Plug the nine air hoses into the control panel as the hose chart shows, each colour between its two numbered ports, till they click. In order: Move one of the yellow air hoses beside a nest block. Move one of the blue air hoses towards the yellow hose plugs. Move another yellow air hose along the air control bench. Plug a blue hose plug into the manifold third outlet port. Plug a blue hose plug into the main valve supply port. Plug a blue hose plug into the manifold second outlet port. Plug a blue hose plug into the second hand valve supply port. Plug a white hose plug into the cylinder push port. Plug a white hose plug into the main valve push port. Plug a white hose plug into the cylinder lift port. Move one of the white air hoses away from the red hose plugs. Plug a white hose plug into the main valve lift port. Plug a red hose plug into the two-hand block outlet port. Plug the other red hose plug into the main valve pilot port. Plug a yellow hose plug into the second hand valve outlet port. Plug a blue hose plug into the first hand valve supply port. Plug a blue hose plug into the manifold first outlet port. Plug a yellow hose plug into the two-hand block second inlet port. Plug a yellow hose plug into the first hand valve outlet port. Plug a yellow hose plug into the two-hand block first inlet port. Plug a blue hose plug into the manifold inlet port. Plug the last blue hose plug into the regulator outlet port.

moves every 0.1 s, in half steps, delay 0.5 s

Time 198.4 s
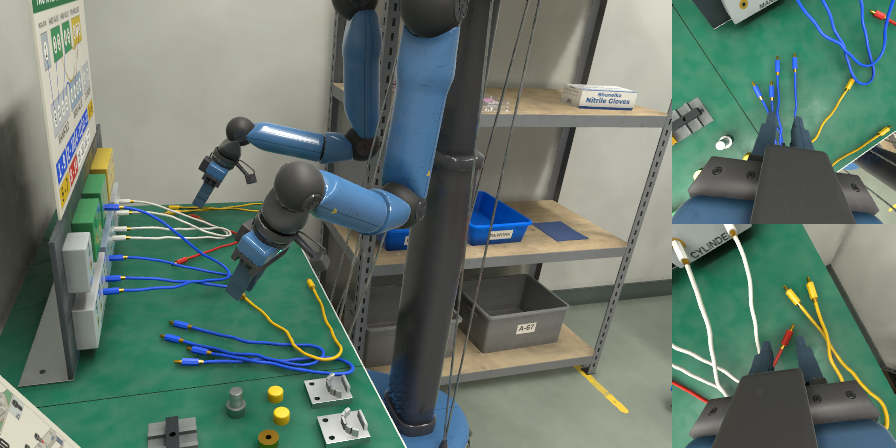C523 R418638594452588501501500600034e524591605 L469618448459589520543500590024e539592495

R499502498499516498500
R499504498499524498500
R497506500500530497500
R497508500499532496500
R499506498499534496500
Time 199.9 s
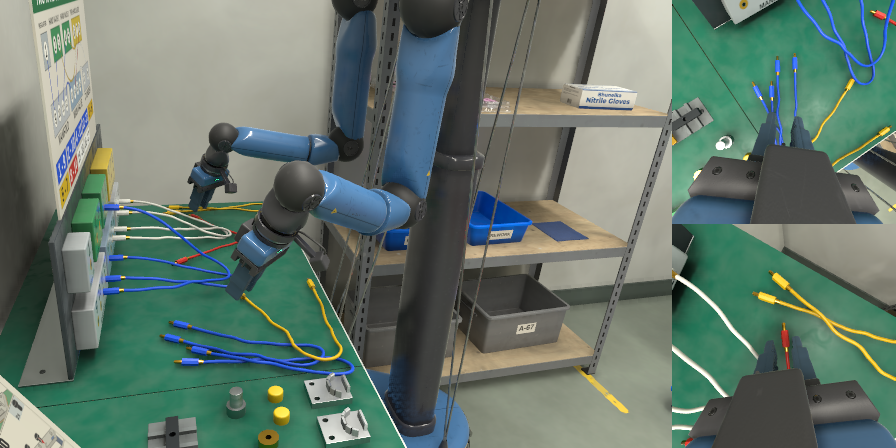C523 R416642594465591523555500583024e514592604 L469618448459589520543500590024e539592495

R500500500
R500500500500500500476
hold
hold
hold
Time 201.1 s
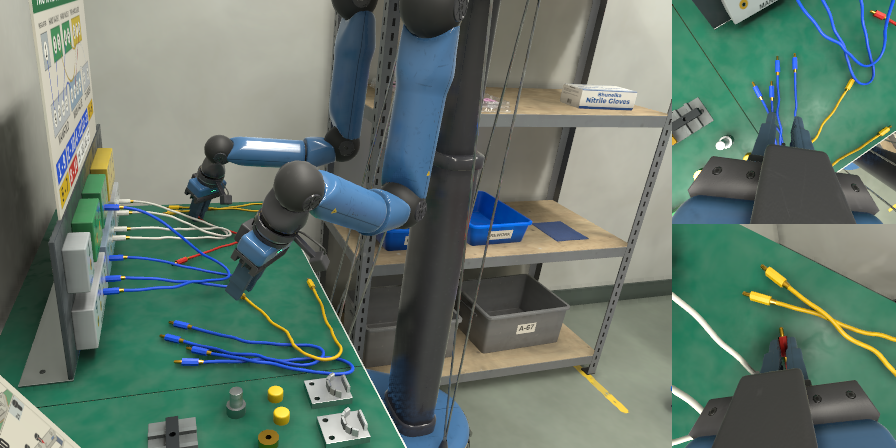C523 R415650595466591524558500581012e511592603 L469618448459589520543500590024e539592495

R502422496500468500500
R501430494502466499500
R497436490502466499500
R490440485500464500500
R484446477500464500500
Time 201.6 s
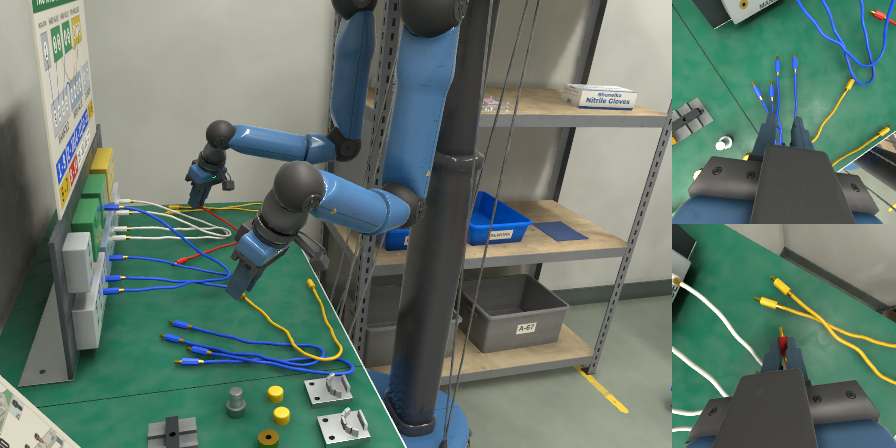C523 R415638595464591521552500586012e512592603 L469618448459589520543500590024e539592495

R477450467500464500500
R470456455500464500500
R462460446500464500500
R454464439500464500500
R447468437498466501500
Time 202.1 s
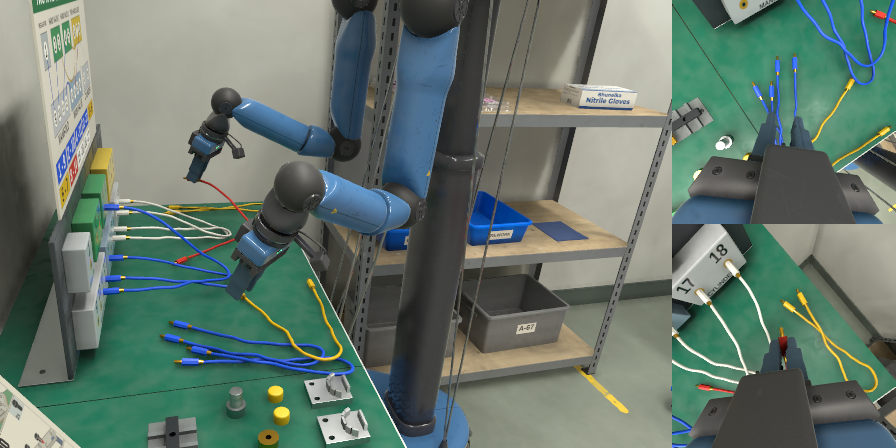C523 R414620592459591509521500598012e512592603 L469618448459589520543500590024e539592495

R436476439498468501500
R426486442500474500500
R424500456500486500500
R430510474
R453508486
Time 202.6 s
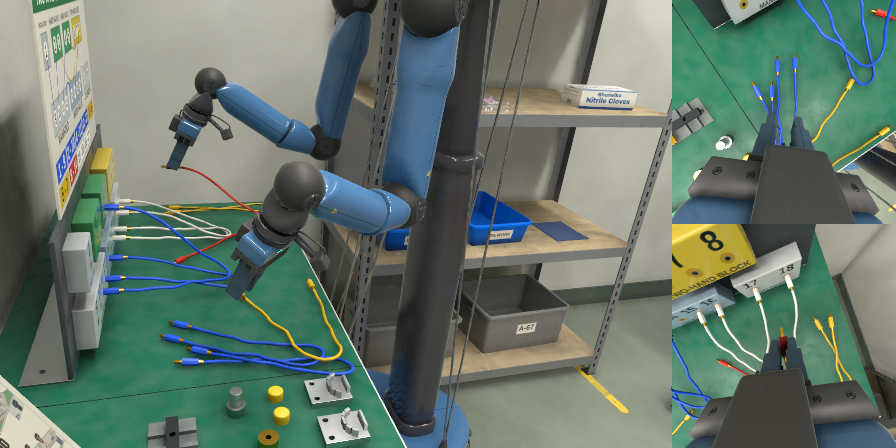C523 R403608578459591495486500599012e499591600 L469618448459589520543500590024e539592495

R478502495
hold
hold
hold
hold
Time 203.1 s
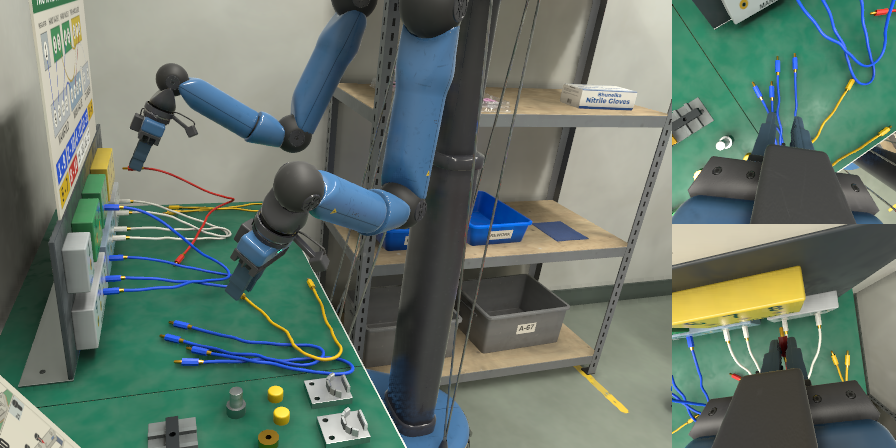C523 R384608566460591488471500596012e479586594 L469618447459589520543500590024e539592495

hold
R496500498
R493500498
R490500497
R488500497
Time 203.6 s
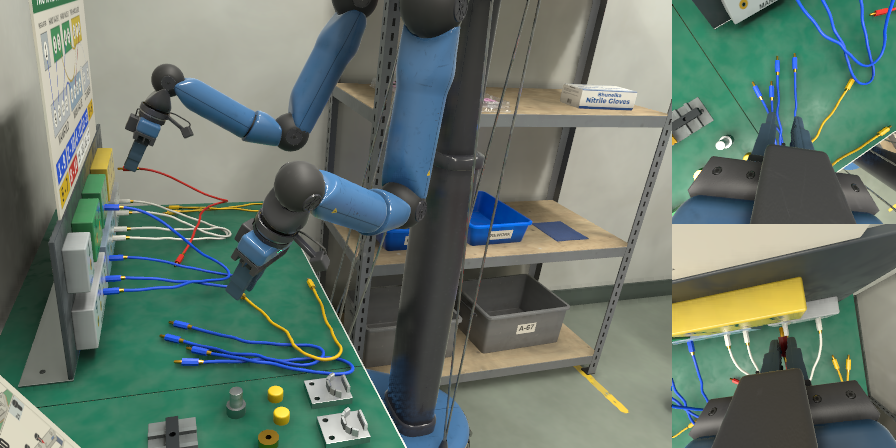C523 R383608565460591488471500596012e477585593 L469618448459589520543500590024e539592495

R488498497
R488498497
R488498497
R483498495500500503500
R481498495498500504500
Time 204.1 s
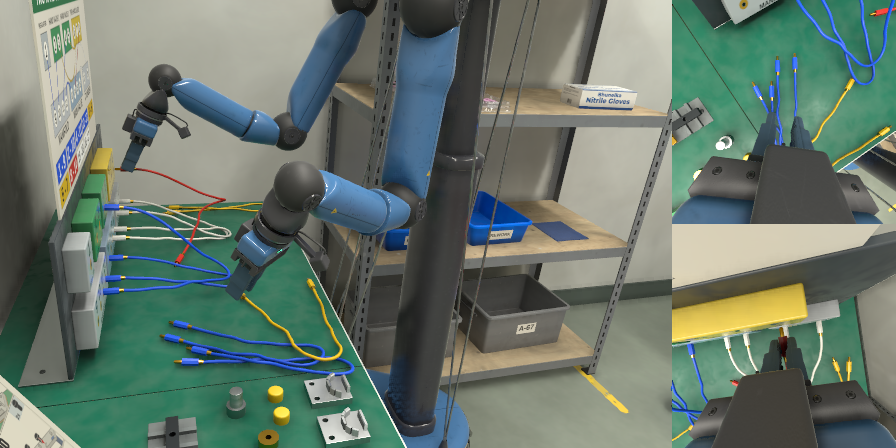C523 R381608565460591488471500596012e476584593 L469618448459589520543500590024e539592495

R481496495498500504500
R477496493
R474496493499500506500
R475496494498500507500
R478496495
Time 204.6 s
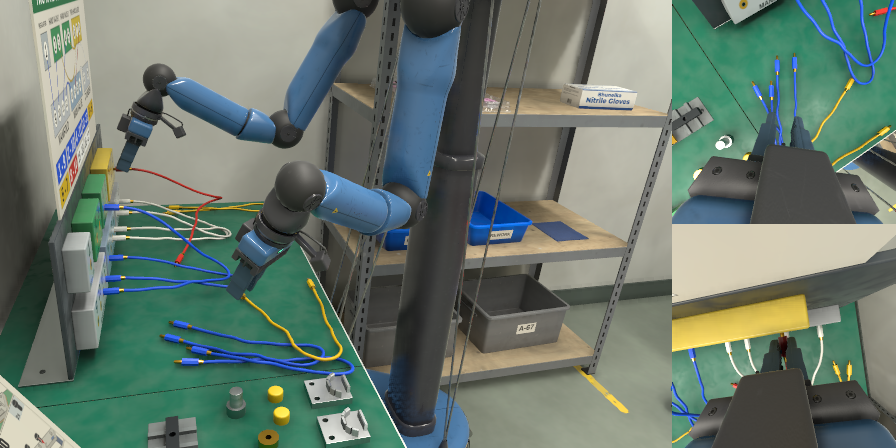C523 R379608564460591488471500596012e473583592 L469618448459589520543500590024e539592495

R485496497
R494498499499500506500
R500498500
R504498502500500503500
R504498502
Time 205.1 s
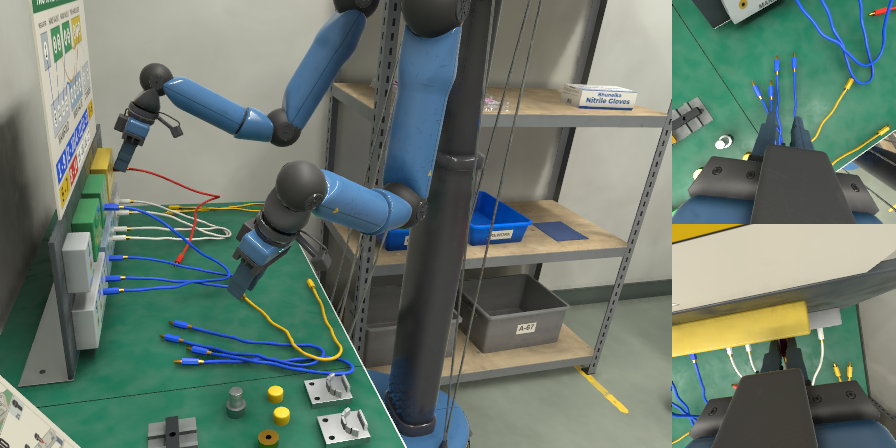C523 R377608564461591488471500596012e472582591 L469618448459589520543500590024e539592495

hold
hold
R504498502500500500512
hold
hold
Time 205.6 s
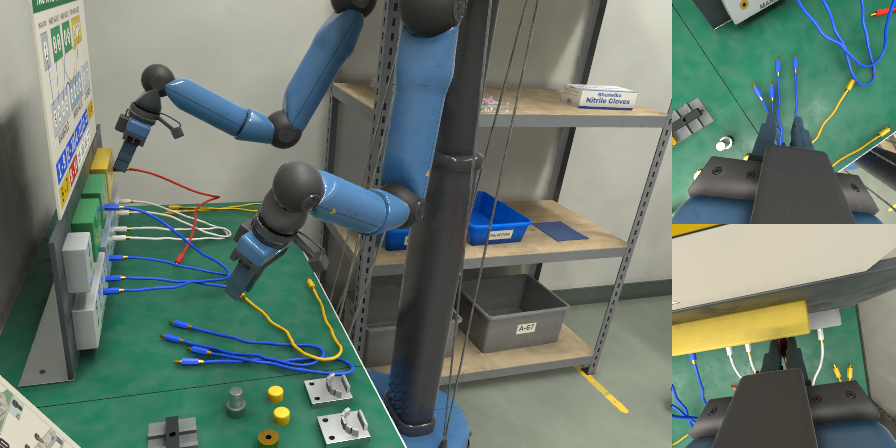C523 R377608564459591488471500596012e473583592 L468618447459589520543500590024e539592495

hold
hold
hold
R506490501
R517474505
R543466512
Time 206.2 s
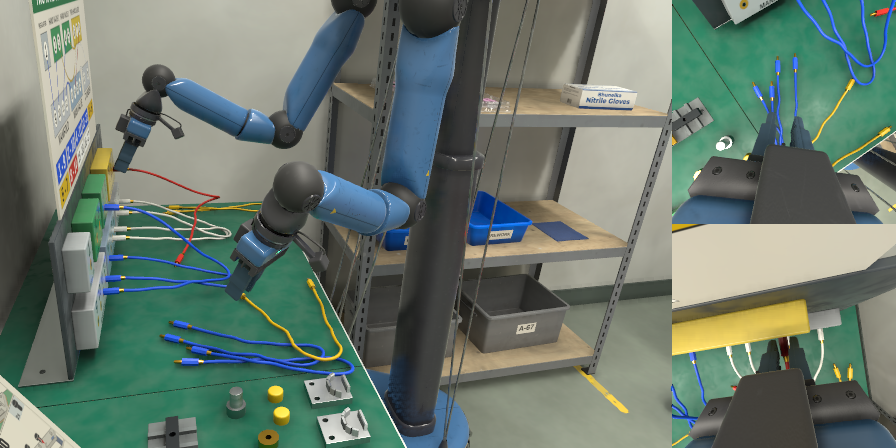C523 R378608564459590487471500596023e474583592 L469618447459589520543500590024e539592495

R574470523
R593480523500496500500
R601488517500490500500
R587496503502482499500
R556502481500472497500
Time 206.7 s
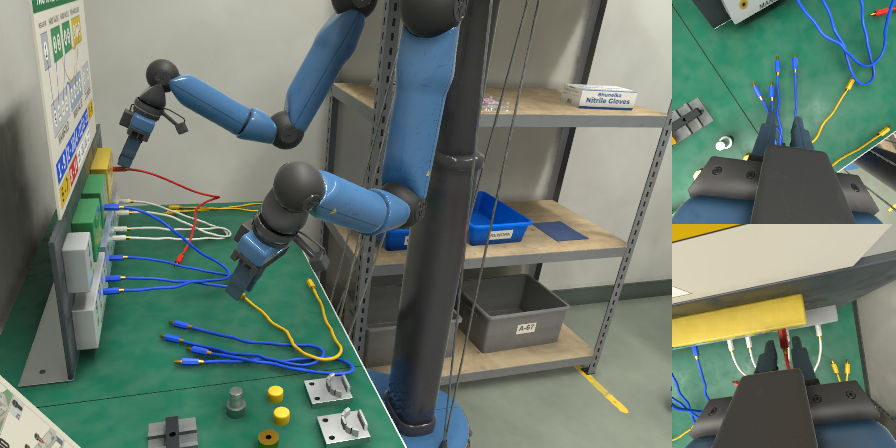C523 R381604565459590487471500596024e474583592 L469618447459589520543500590024e539592495

R533504464500464497500
R523506459502464499500
R522506460500464500500
R522504460499464498500
R522508460500464500500
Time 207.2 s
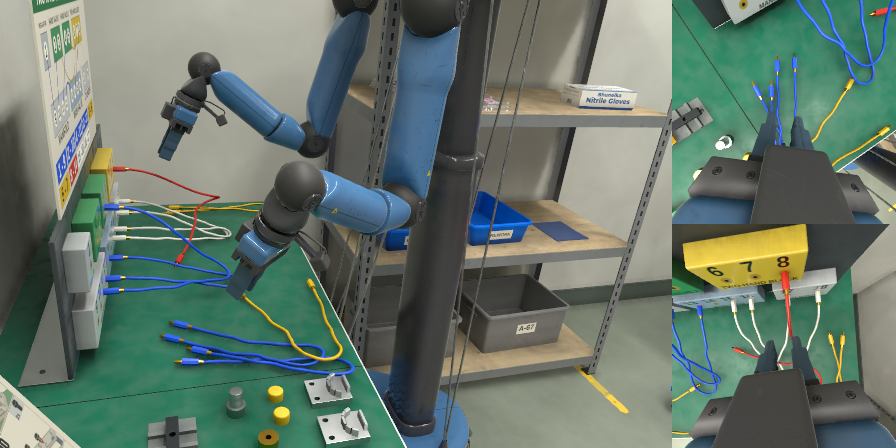C523 R404600568460590484461500592024e491590597 L469618448459589520543500590024e539592495

R520516461500464500500
R520528461500464500503
R520536461500464500500
R522544460499464498506
R522550460499464498500
